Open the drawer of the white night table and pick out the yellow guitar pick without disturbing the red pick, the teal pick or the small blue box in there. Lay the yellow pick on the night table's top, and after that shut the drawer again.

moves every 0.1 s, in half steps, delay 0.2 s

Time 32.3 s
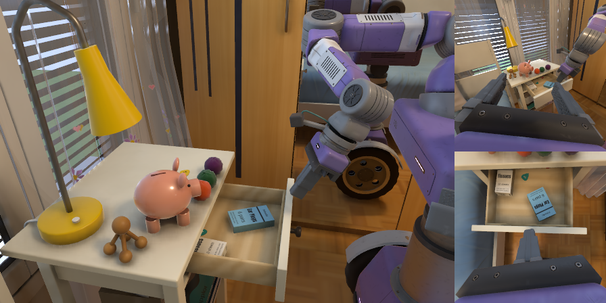C528 R542605388453588504505498600000e558532459 L559559325423507564562533571094e603481298

R530588487500522504500
R508584498499522506500
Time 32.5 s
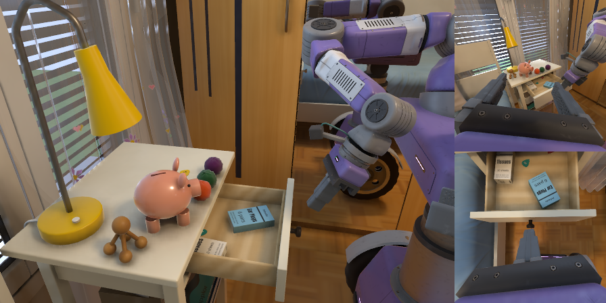C528 R547614386453588507511499599000e557538453 L559559325423507564562533571094e603481298

R495568502498516504500
R478540507499508502500
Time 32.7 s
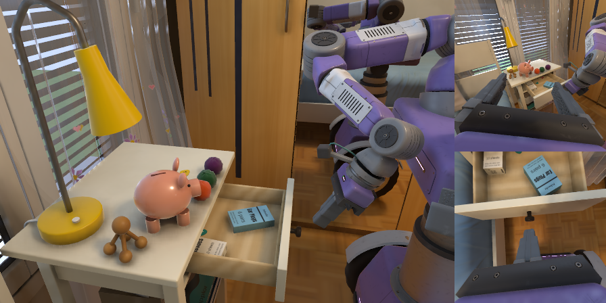C528 R547620386451587510518499598000e558544448 L559559325423507564562533571094e603481298

R466516509
R461502509
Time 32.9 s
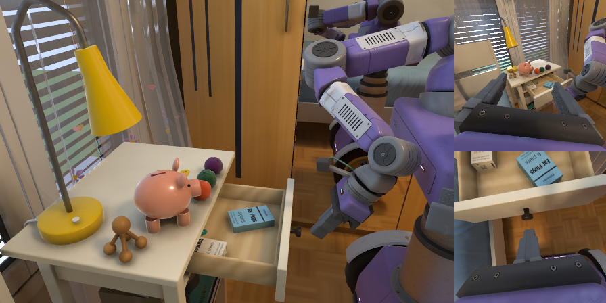C528 R545625386451587511522500598000e559547448 L559559325423507564562533571094e603481298

R457498509
R432498516
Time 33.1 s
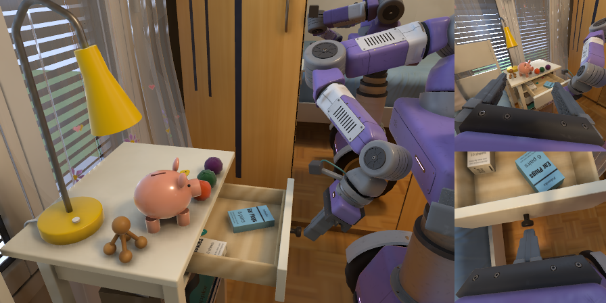C528 R542626387452587511521499598000e559547449 L559559325423507564562533571094e603481298

R402498522
R391498525e500494521
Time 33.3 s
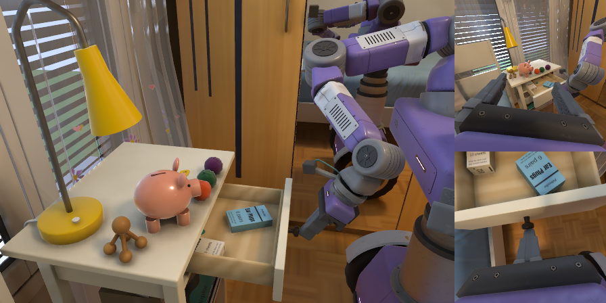C528 R537626388452587511521499598000e558546450 L559559325423507564562533571094e603481298

R389498525
R388498526
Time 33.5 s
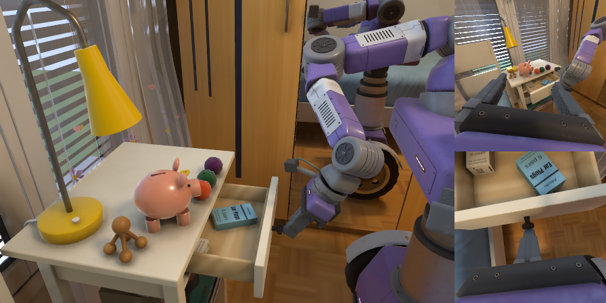C528 R527626390453587511521499598000e558545452 L559559325423507564562533571094e603481298

R389498525
R396496524
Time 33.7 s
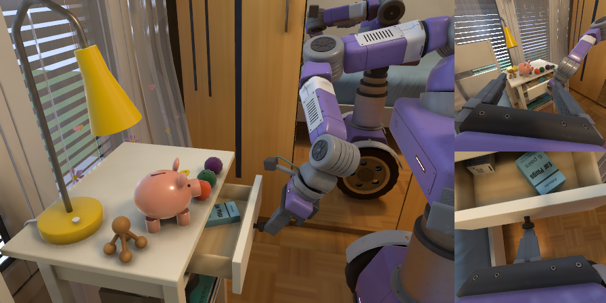C528 R516626392453587511521499598000e558544453 L559559325423507564562533571094e603481298

R406496522500500504500
R424496518
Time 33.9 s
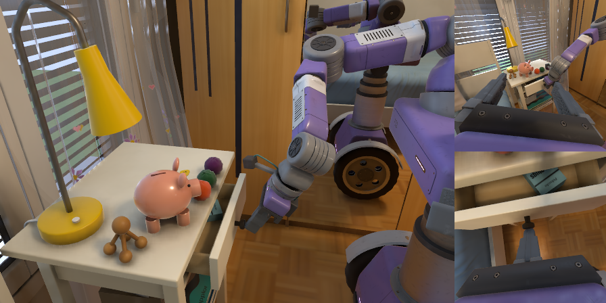C528 R507626395453588511521499598000e558544452 L559559325423507564562533571094e603481298

R442496514
R459496510
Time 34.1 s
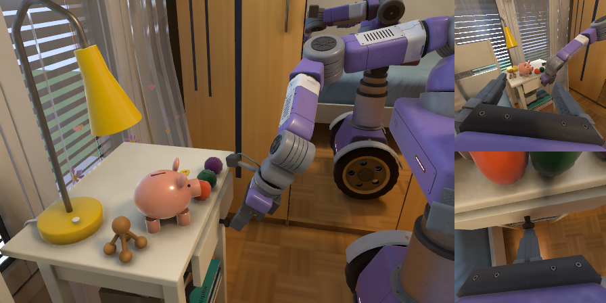C528 R499626396453588511522500598000e558544451 L559559325423507564562533571094e603481298

R467496507
R474496506
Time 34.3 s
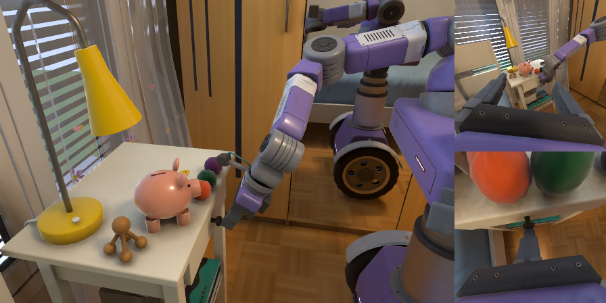C528 R496626397453587511522500598000e558545450 L559559325423507564562533571094e603481298

R479496505
R482496504
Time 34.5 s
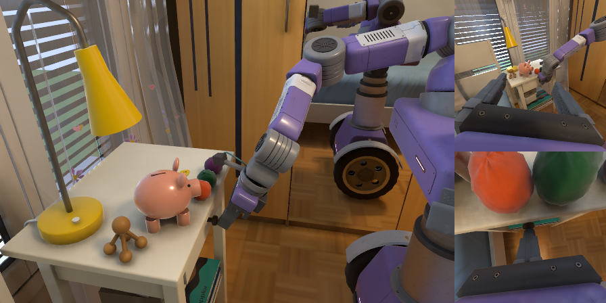C528 R494626397453587511522500598000e558545449 L559559325423507564562533571094e603481298

R482496504
R479496505
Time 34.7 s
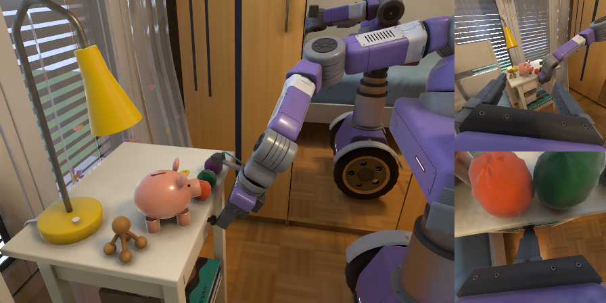C528 R494626398453587511522500598000e558545449 L559559325423507564562533571094e603481298

R479496505
hold
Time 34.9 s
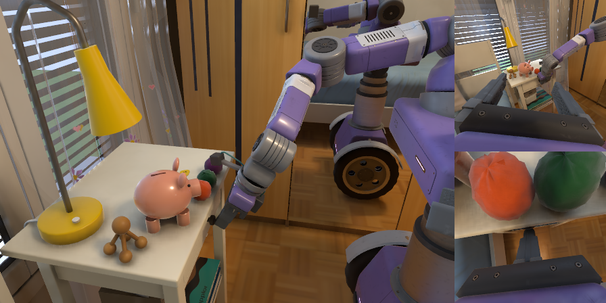C528 R493626398453587511522500598000e558545449 L559559325423507564562533571094e603481298

hold
R513494498
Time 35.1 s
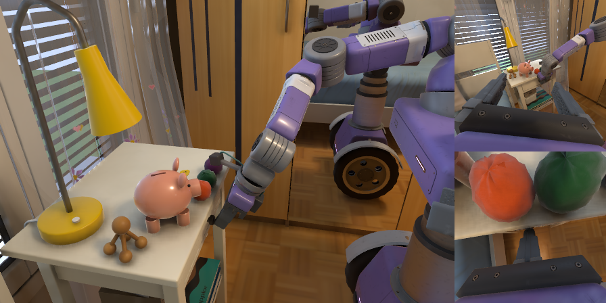C528 R493626398453588511522500598000e558545449 L559559325423507564562533571094e603481298

R544490490500500504540
R571482481499500502540e500490525
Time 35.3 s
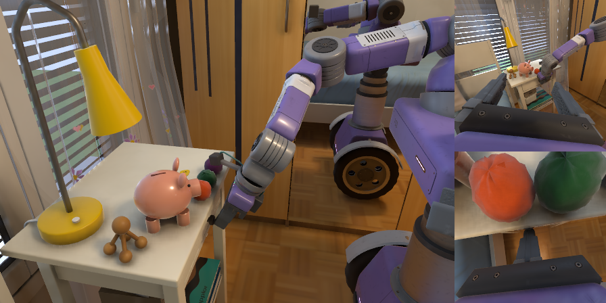C528 R494625398452587511522500598000e558544450 L559559325423507564562533571094e603481298

R576466482500500500540
R577456483500500500540
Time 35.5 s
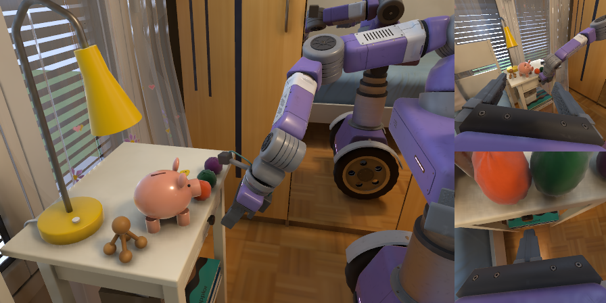C528 R504623395451587511522500598000e558543452 L559559325423507564562533571094e603481298

R572456484500500500540
R546472491500500500540
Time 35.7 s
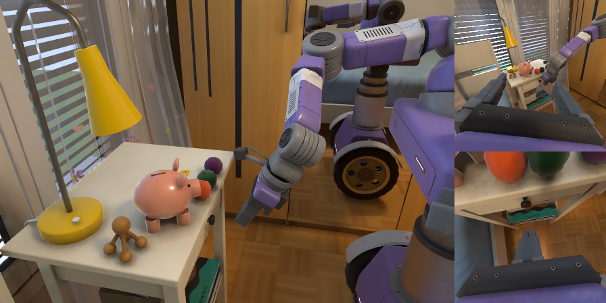C528 R510619394451587510522500598016e558540454 L559559325423507564562533571094e603481298

R516490495501500498540
R500500500501500498535
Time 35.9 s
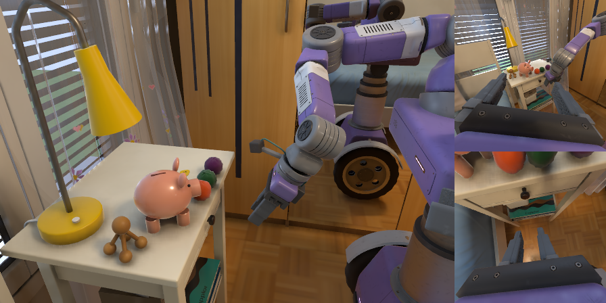C528 R515616393451586510522501598045e558538455 L559559325423507564562533571094e603481298

hold
R500500500
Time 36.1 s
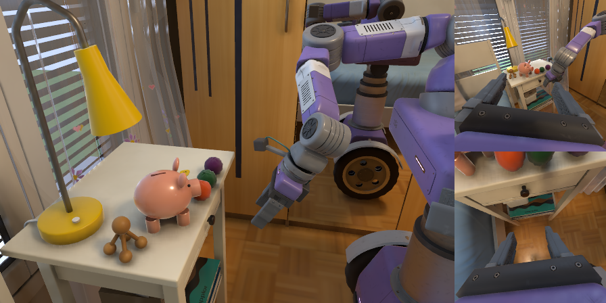C528 R516616393451587511522500598080e558538455 L559559325423507564562533571094e603481298

hold
hold
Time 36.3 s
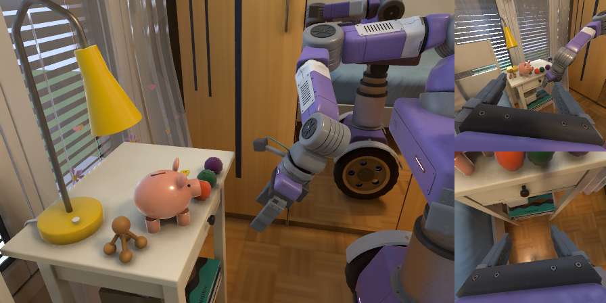C528 R516616393451587511522500598080e558538455 L559559325423507564562533571094e603481298

hold
hold
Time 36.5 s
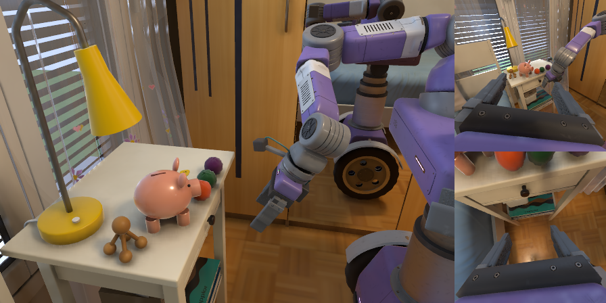C528 R516616393451587511522500598080e558538455 L559559325423507564562533571094e603481298

hold
hold
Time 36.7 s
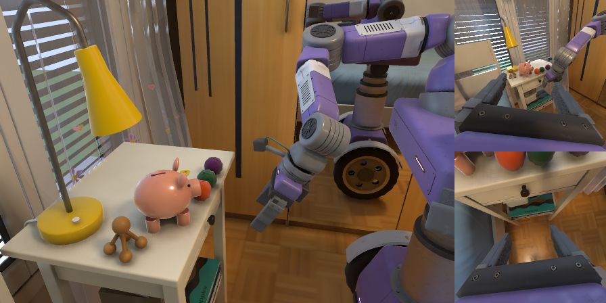C528 R516616393451587511522500598080e558538455 L559559325423507564562533571094e603481298

hold
hold
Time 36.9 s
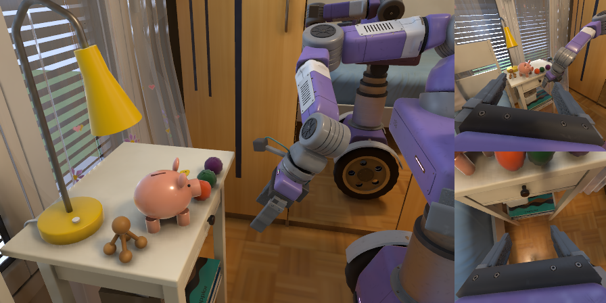C528 R516616393451587511522500598080e558538455 L559559325423507564562533571094e603481298

done
